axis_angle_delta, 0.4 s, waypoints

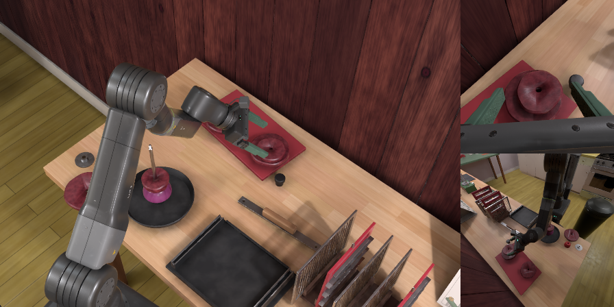R 704 -64 98, 41 -64 -64, -84 -54 0, 98. Base. Camera -244 -587 1420, 51 34 -79, 56 -83 0

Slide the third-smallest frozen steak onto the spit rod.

position: 1.1 -2.0 -4.0; rotation: -0.01 0.03 1.00 5.1
